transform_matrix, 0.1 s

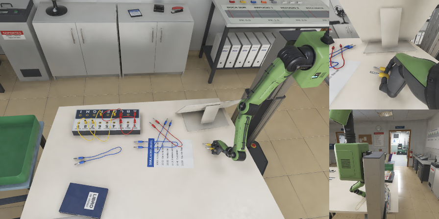R 162 -449 19, -17 -54 -83, -95 30 0, 1, tips 18 37 105, 19 60 107, 6 45 65, -10 42 57. Base. Camera 837 -1012 1358, -61 19 -77, 19 98 8
matrix: -0.250 -0.953 -0.169 0.162 -0.788 0.302 -0.537 -0.449 0.563 -0.001 -0.827 0.019; gripper: 0.001; thumb: 0.018 0.037 0.105; index: 0.019 0.060 0.107; middle: 0.006 0.045 0.065; ring: -0.010 0.042 0.057
base: 0.000 0.000 0.000

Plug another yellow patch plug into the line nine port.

matrix: -0.314 -0.937 -0.151 0.168 -0.722 0.340 -0.603 -0.444 0.616 -0.080 -0.783 0.041; gripper: 0.000; thumb: 0.019 0.045 0.101; index: 0.020 0.051 0.103; middle: 0.006 0.045 0.063; ring: -0.010 0.043 0.056
